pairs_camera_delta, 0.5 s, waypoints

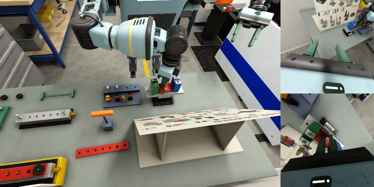R 107 -49 594, -3 57 82, 44 -73 52, 14. L 436 -223 573, -37 92 13, -89 -39 25, 58. Base. Camera 566, 2 -57 -82

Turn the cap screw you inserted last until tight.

R: position x=+0 y=+0 z=+0 rotation rx=-1.7 ry=+34.6 rz=+50.0 grip=-13 | L: position x=+0 y=+0 z=+0 | base forward=+0 left=+0 turn_left=+0.0
